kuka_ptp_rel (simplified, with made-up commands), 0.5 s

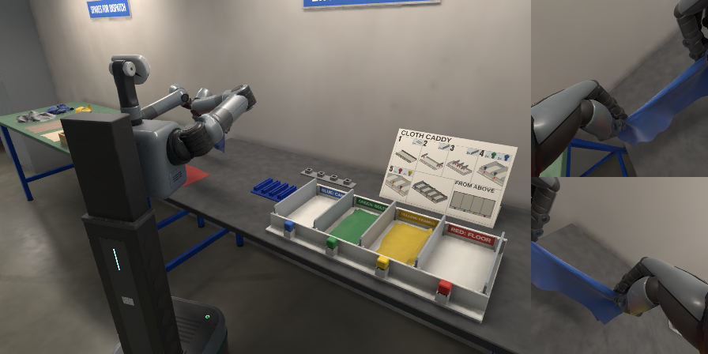R joints 102 41 -95 91 70 -78 100, 671 -34 186, -1 -1 -100, 91 -42 0, 0, tips 15 44 122, 24 54 126, 6 58 124, -13 50 121. L joints 67 39 -41 74 61 -72 14, 745 132 187, 0 0 -100, -90 44 0, 0, tips 15 -41 122, 24 -53 126, 6 -58 123, -13 -48 121. Torso joints 601. Base. Camera -912 -798 728, 86 29 -43, 30 -95 -4

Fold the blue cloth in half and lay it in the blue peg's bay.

R: PTP_REL {A1 2.10, A2 0.70, A3 1.90, A4 5.98, A5 1.80, A6 -6.07, A7 6.74}
L: PTP_REL {A1 -1.75, A2 4.89, A3 1.53, A4 7.26, A5 4.09, A6 -1.94, A7 -1.70}
